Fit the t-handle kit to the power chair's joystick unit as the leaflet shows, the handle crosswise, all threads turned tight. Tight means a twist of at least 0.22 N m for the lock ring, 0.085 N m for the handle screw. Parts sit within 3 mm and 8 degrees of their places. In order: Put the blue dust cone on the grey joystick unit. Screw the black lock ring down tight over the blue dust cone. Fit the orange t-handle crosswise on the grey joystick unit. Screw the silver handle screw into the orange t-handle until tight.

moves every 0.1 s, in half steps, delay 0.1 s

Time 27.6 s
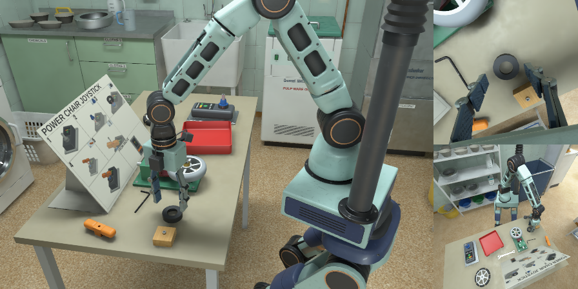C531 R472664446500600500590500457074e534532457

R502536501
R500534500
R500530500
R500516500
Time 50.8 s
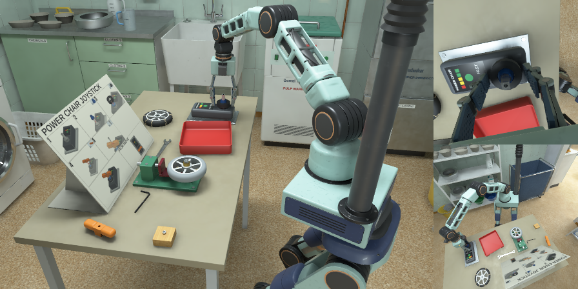C531 R511658599500600500600500492068e550561525

R500500500
hold
hold
hold
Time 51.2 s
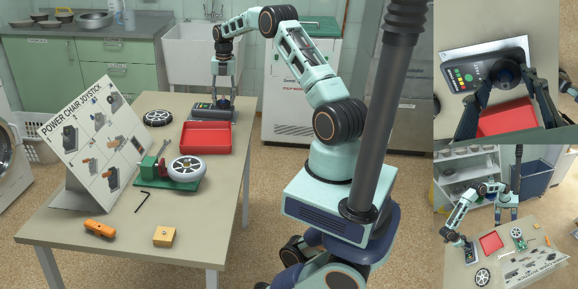C531 R511658599500600500600500492056e550561525

hold
R500500500500512500500
R500500500500550500500
R500500500500588500500
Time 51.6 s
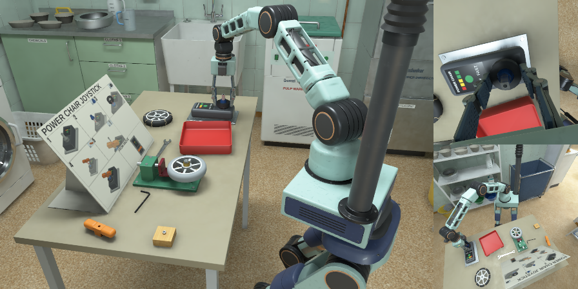C531 R511658599500600500597500475056e549561524

R500500500497604501500
R500500500497606501500
R501500498498606499500
R501500498498608499500e473502486
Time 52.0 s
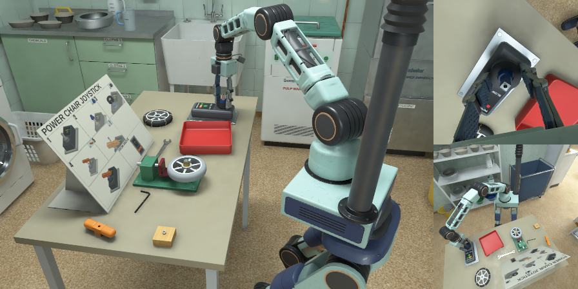C531 R511658599499600500550500413055e545561522

R501500498498606499500
R501500498497606498500
R502500497497606498500
R502502497496608499500
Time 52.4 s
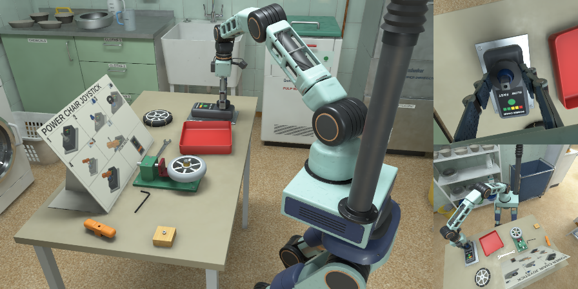C531 R511658599499600501472501404055e540561519

R502500497496608499500
R501500496494606498500
R501500496494606498500
R501500496494608501500
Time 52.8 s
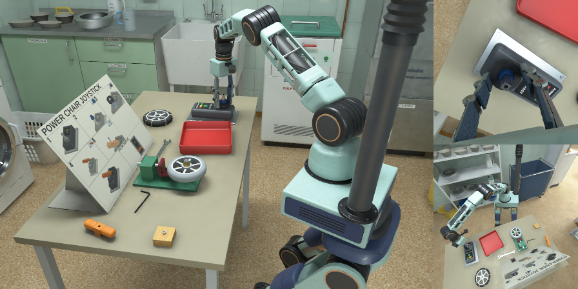C531 R511658599501600501411501454055e536563518

R501500496494608501500
R501500496496608502500e479514495
R501500496496606502500
R499500494496606502500
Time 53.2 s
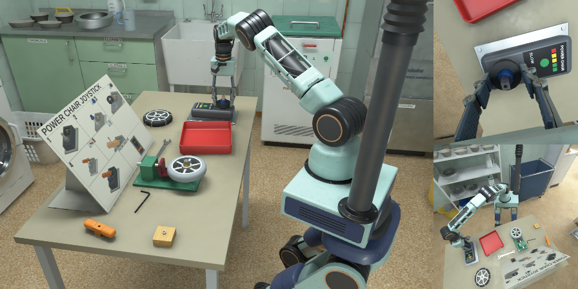C531 R511658599501600501406501533055e532566516

R499500494496608502500
R499500494497606501500
R498500496497606501500
R498500496497608501500
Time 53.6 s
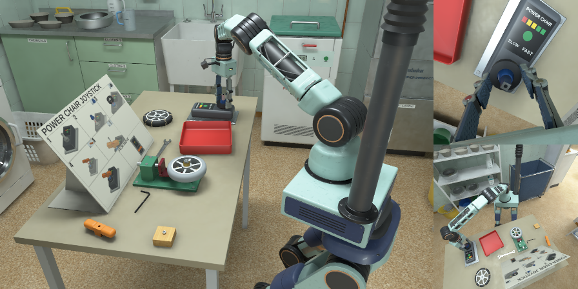C531 R511657599500600501459500591055e529568515

R498500496497606501500e483516493
R498500496497606501500
R499500497496606499500
R498500499496598499500
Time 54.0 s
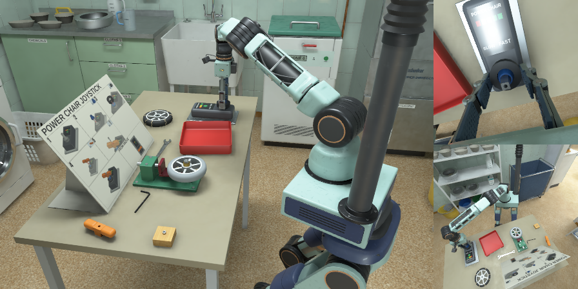C531 R511657599500600501538499593055e525570513

R498500499496558499500
hold
hold
R499500497499506502515
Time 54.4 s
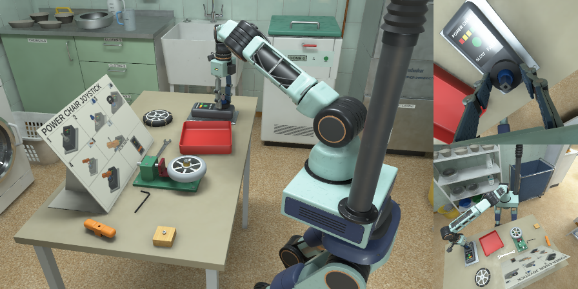C531 R511657599501600500558499581055e525572513

hold
hold
R502500501
hold
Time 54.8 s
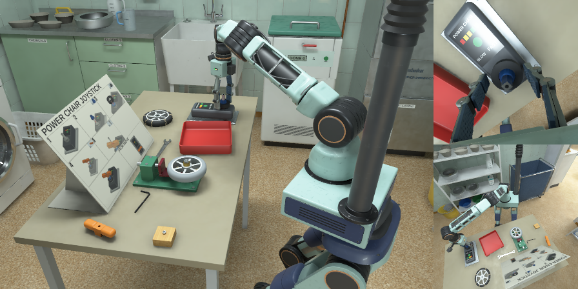C531 R511657599500600500560500580071e525572513

hold
R500498500
R500480500
R499456497500498500474
R493434485500490500500
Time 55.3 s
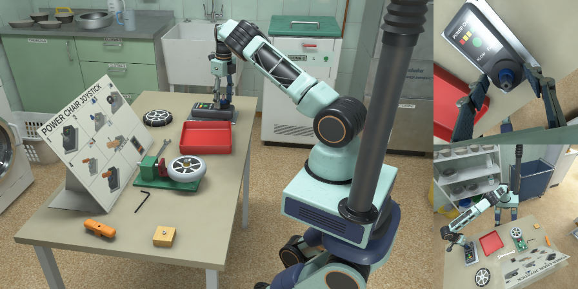C531 R511654599500600500560500580070e526570513

R484426467500480500500
R471448439500466500500e482452442
R458480416500452500500
R449498402501444498500
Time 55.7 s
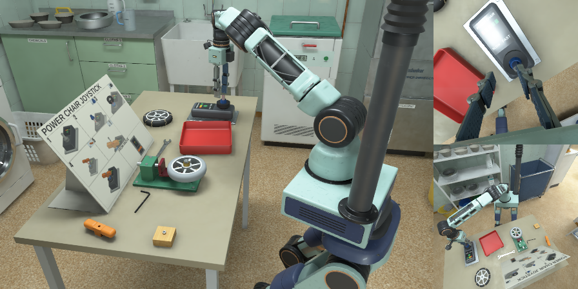C531 R506642589499600500544500590044e523559501

R451500401501442498500
R453500402500442500500
R451500401498444499500
R451498401498444499500
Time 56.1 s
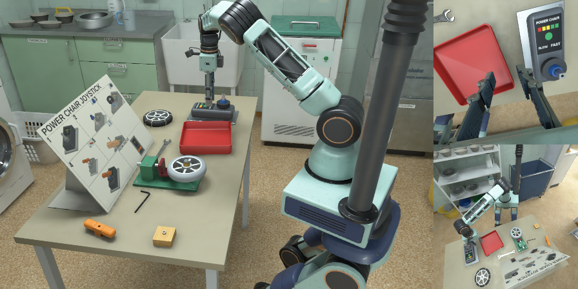C531 R495642568500600501501499600044e521549484

R451500401500444500500
R453500402500444500500
R453500402498444499500e509478445
R453498402498444499500e508482450
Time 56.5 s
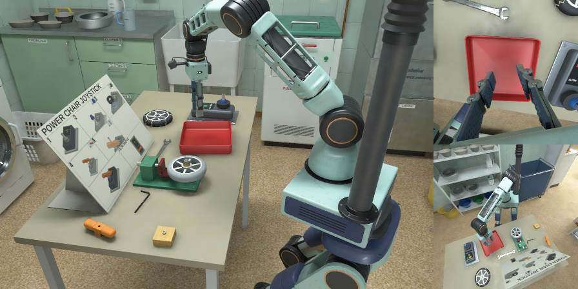C531 R484642546500600501459499591044e523543471

R451500401499442502500
R453498402499442502500
R453500402498444499500
R451500401498444499500
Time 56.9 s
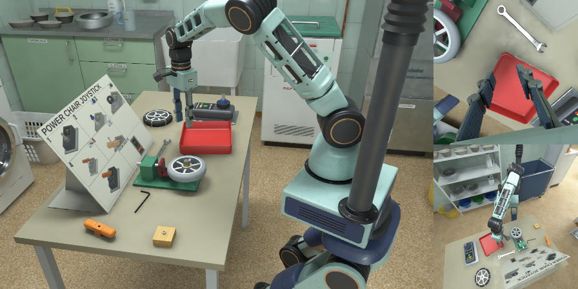C531 R474642525500600500424499565044e526539462

R453500402500444500500
R455498403500444500500
R453500402499444502500
R452500404499444502500
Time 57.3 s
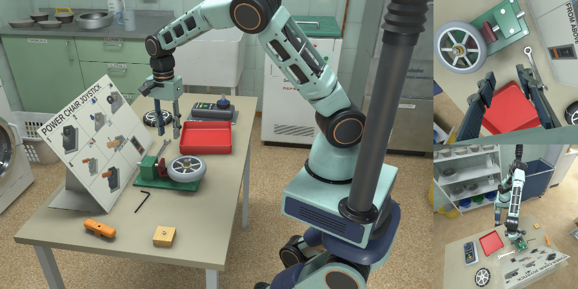C531 R463642504500600501404500527044e527537455

R453500402499444502500
R453500402500444500500e492510470
R453500402500444500500e487514469
R451500401499444502500
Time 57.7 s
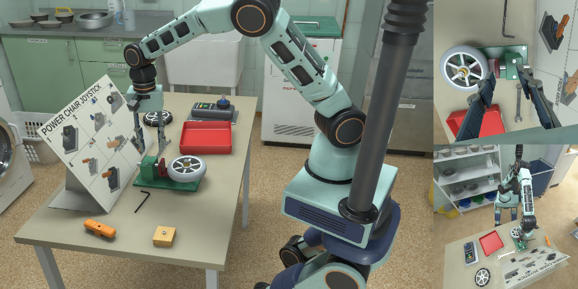C531 R452642483500600501401500485044e526539449

R454500405499444502500
R452498404499444502500
R451500401498444499500
R453500402500444500500
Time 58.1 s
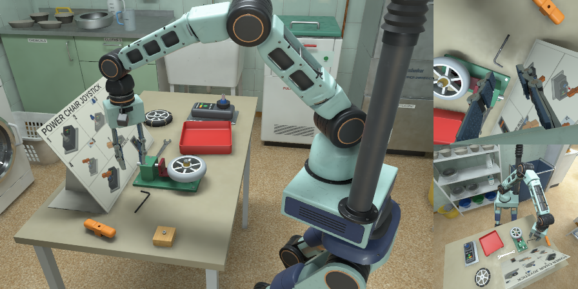C531 R441642461500600500417500445044e521544444

R454504405499446502500
R455512406499448502500
R456528409499454502500
R463552423499468502500
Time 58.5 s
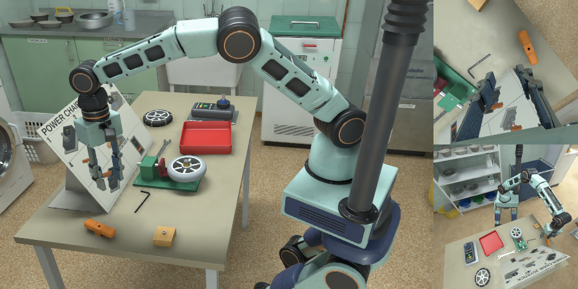C531 R430644441500600501445501416044e514553439

R472570445499484502500
R482564466497494501500
R489546480
R494524491
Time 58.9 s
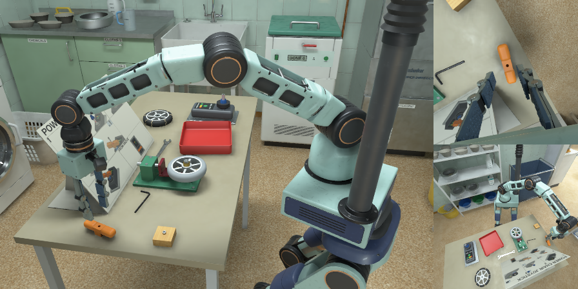C531 R425657430501600500456501410044e508563436

hold
hold
R502500501
hold
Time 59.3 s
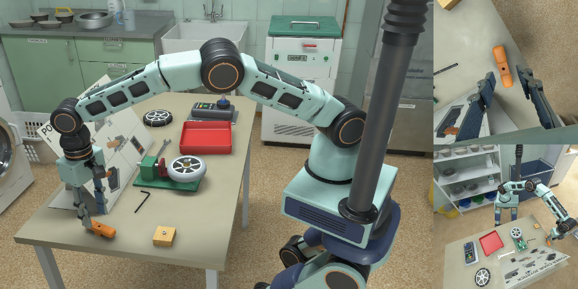C531 R425659429500600500456500410044e508563435

R500502500
R501514503
R504528505
R504536505
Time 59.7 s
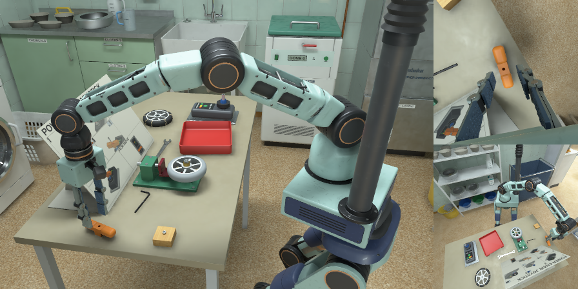C531 R425661429500600500456500410044e508564435

R502538501
R500536500
R500532500
R500518500
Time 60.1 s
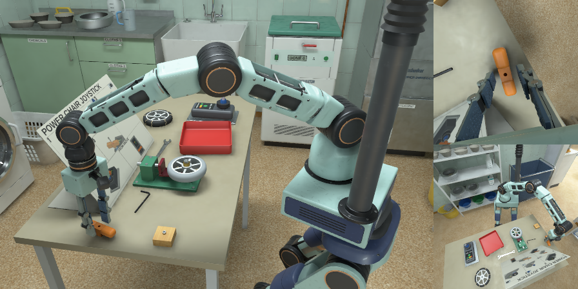C531 R425669430500600500456500410044e506567435

hold
hold
R500500500500500500473
Re501502491
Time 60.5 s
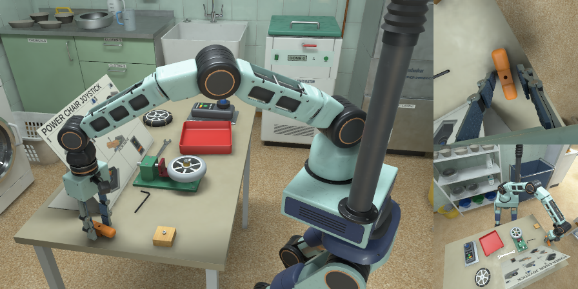C531 R425671430500600500456500410044e506567435

hold
hold
hold
hold
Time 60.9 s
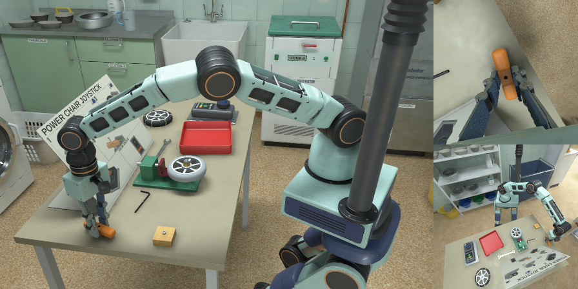C531 R425671430500600500456500410024e506567434

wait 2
R502476501500500500490
R502450501
R500420500
R501404503
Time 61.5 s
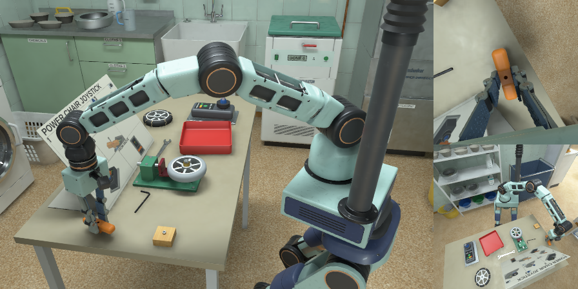C531 R425663430500600500456500410024e509562435

R506398516500494500500
R516404533500488500500
R531432560500480500500
R542460584500474500500
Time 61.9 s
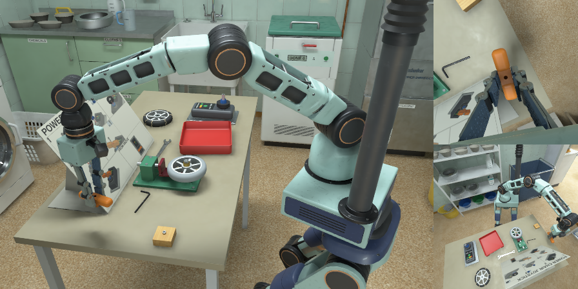C531 R428642435499600500461499408024e515551439

R545484597501470498500
R547494598503468499500
R547500598502468501500
R550500600500468500500
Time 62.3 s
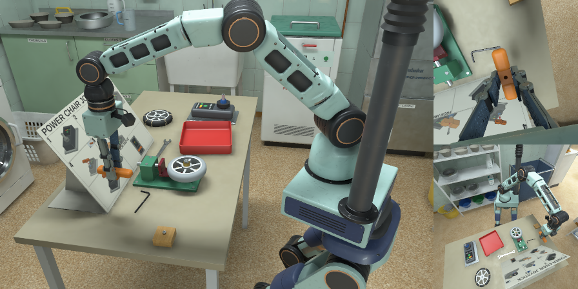C531 R438639455500600500483500401024e523541450

R549500602501468498500
R547500598501468498500
R546500599502468501500e524480536
R549500602502468501500
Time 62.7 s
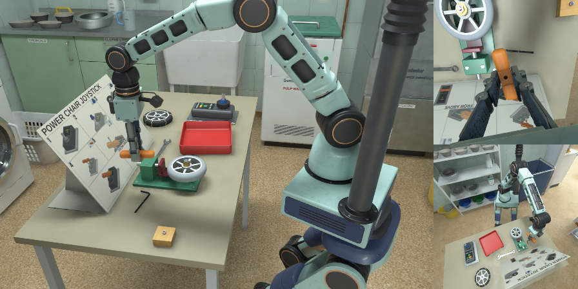C531 R449639477500600500508500400024e530536459

R549498599500468500500
R549498599501468498500
R547500600503468499500
R547500598502468501500
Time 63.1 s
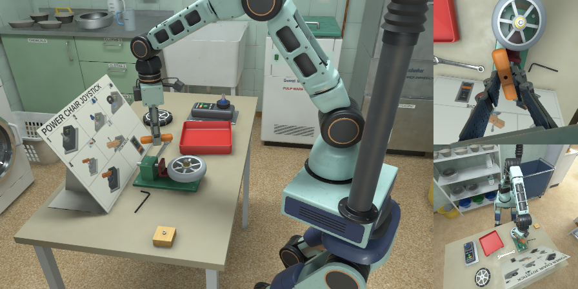C531 R461639499500600500532500405024e535533468

R546498599500468500500
R547500600501468498500
R547502600503468499500
R547500600502468501500
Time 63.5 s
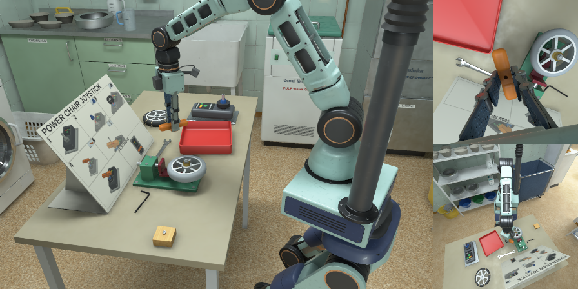C531 R472639521500600500554499416024e539533478

R547498600502470501500
R547500600502470501500
R549500599503468499500e507514543
R549500599501468498500e505518545
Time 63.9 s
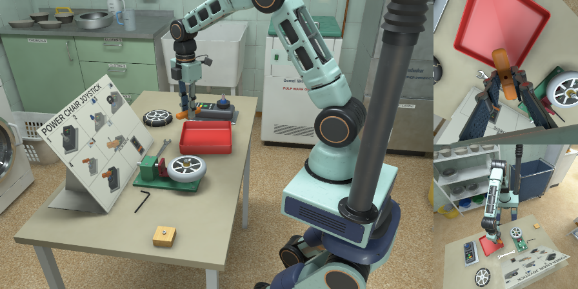C531 R482639543500600500572500431024e541535488

R547500600502468501500e509520550
R549500602502468501500
R549498602502468501500
R549500599502468501500
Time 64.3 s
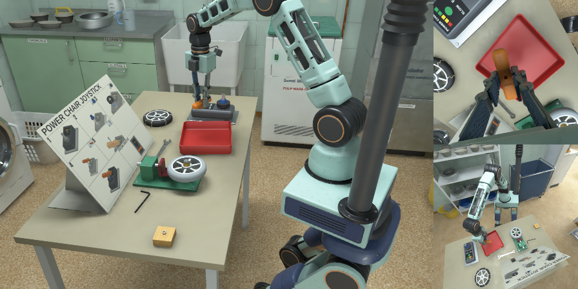C531 R494639565500600500587500450024e544540500

R549500599502468501500
R550500600503468499500
R547502598503470499500
R543504590502472501500
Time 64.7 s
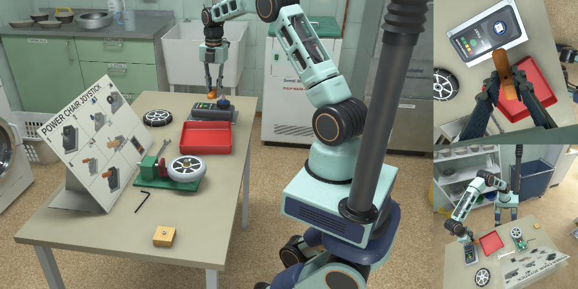C531 R505639586500600500596500473024e547549514

R532512566502482501500
R521520544502492501500
R508516520
hold
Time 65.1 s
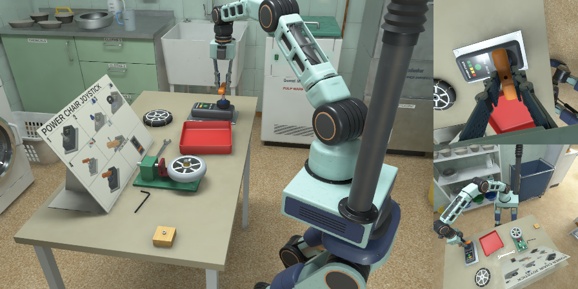C531 R511642599500600500599500484024e549556521

hold
hold
hold
R500504500
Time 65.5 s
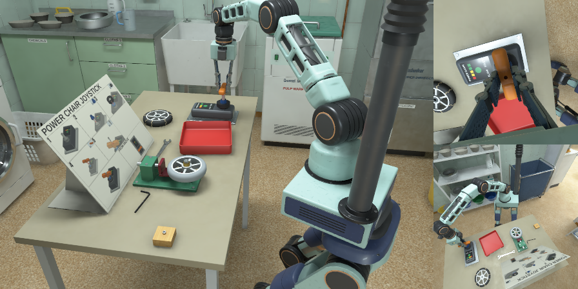C531 R511642599500600500599500484024e549556521

R500506500498498499500
R500510500
R500510500500500500500
R500508500
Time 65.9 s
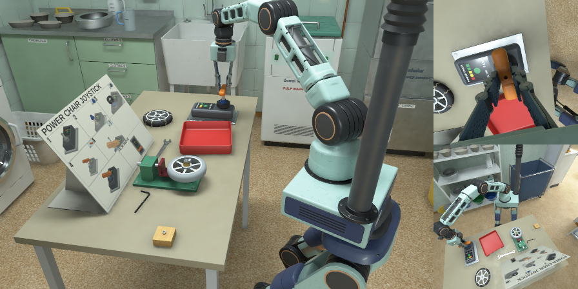C531 R511644599500600500599500485024e549557522

R500508500
R500510500
R498510499
R498508499
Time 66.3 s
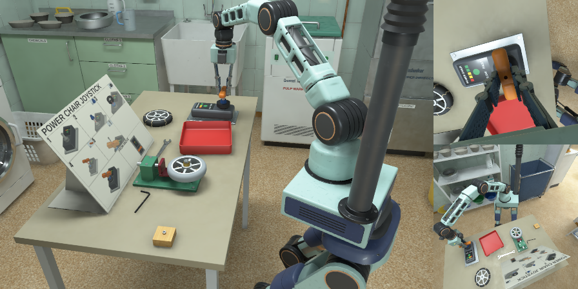C531 R511646599500600500599500484024e549557522

R500508500
R500506500
hold
hold
R500500500
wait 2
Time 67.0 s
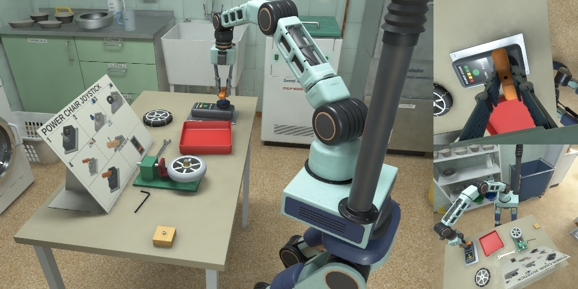C531 R511647599500600500599500484024e549557522

hold
R500500500500500500518
hold
hold
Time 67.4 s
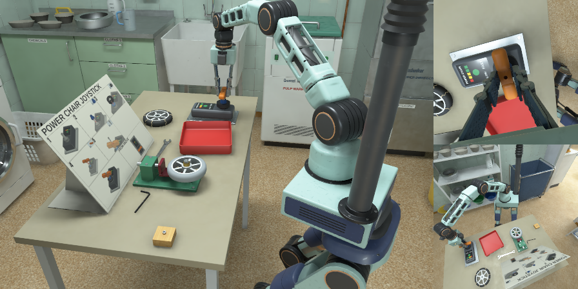C531 R511647599500600500599500484038e549557522

hold
hold
hold
R500482500
R499462494500500500479
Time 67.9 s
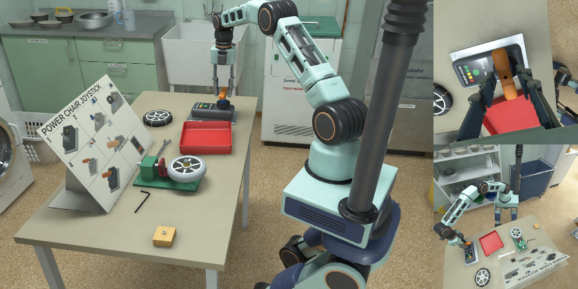C531 R511647599500600500599500484042e549557522

R492454466
R483460433
R478476408
R478492395
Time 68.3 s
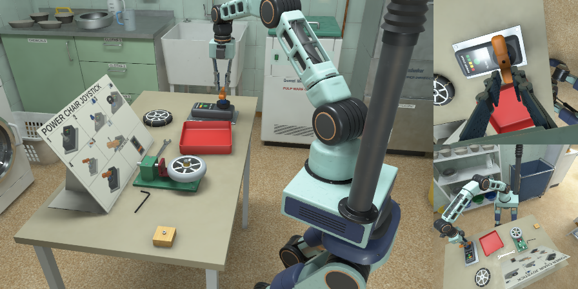C531 R508638589500600500599500484021e550546512

R477500392
R475500391
R477500392
R477500392
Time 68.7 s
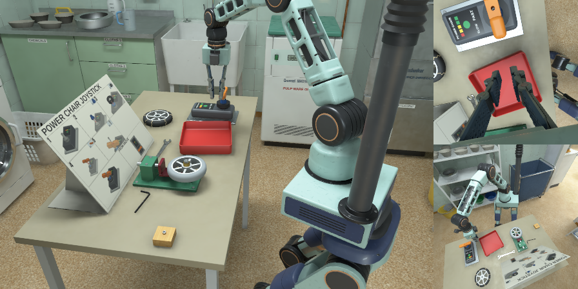C531 R503638566499600501599501484021e552534497

R477500392
R477500392
R475500391
R476500394498500499500
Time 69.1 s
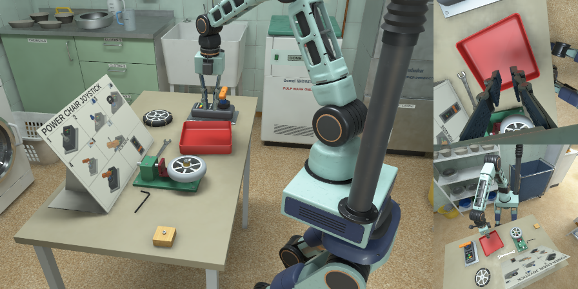C531 R498638542499600501599501484021e555527485

R477500392
R477500392
R477498392
R477500392
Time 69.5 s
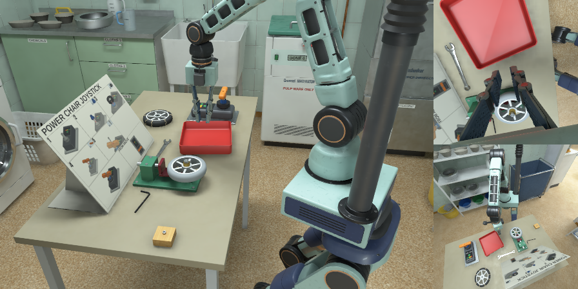C531 R492638518500600501599500484021e557524475

R477500392498500499500
R477500392
R477500392
R477500392
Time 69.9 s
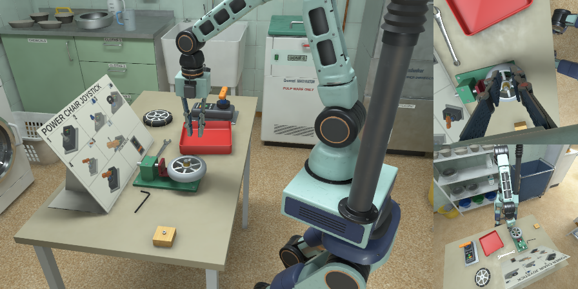C531 R486637495500600501599500484021e558522468

R477500392
R477500392
R477500392
R477500392
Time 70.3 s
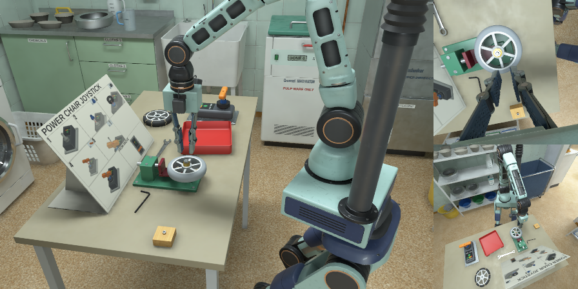C531 R481637471500600501599500484021e556522463

R477500392e478506473
R478500395
R477506392
R476516397
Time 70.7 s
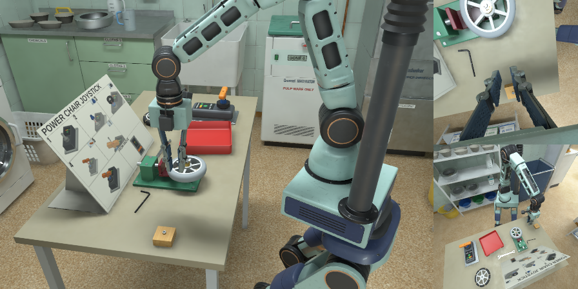C531 R475638448500600501599500484021e550524457

R479536403
R483560418498500499500
R487580440
R490590462
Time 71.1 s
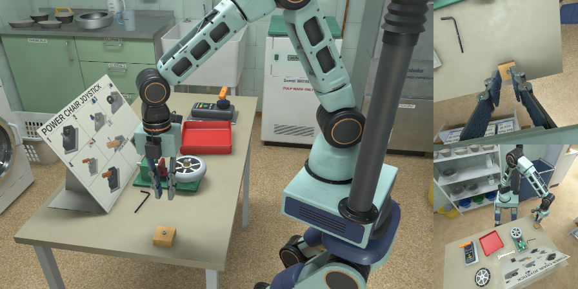C531 R471648428501600501599499484021e538530452

R494576477
R497552486
R500526493
hold
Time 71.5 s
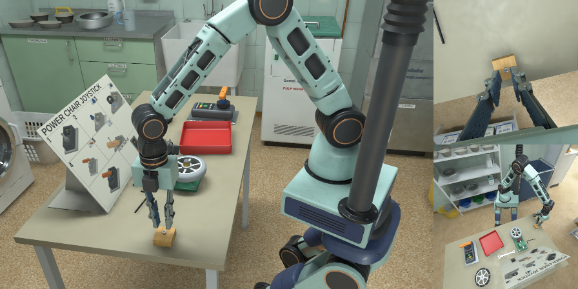C531 R470662423501600501599499484021e531535449

R499500502499500502500
hold
hold
hold
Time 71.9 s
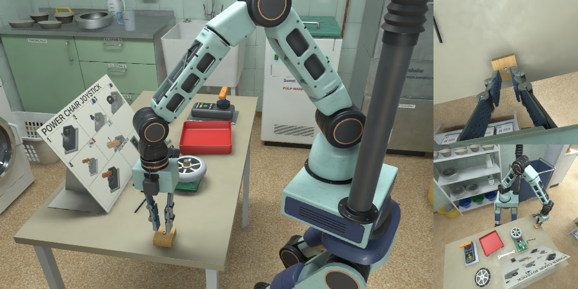C531 R470662423500600500599500484021e531535450

R500504500
R500508500
R502510501500498500500
R502510501
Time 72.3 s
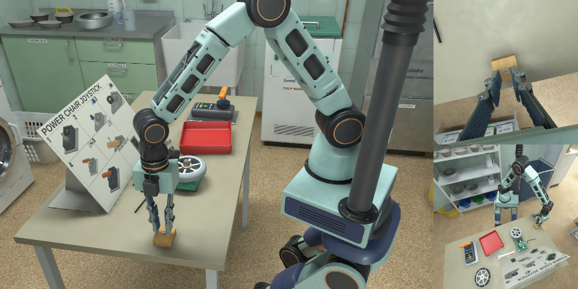C531 R470664423500600500599500485021e530535450

R501510503
R499510502
R499510502
R500508500500498500500
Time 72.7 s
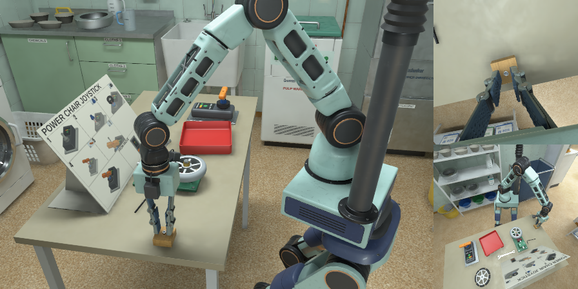C531 R470666424500600500599500485021e529536450

R500506500
R500506500
R500506500
R500506500
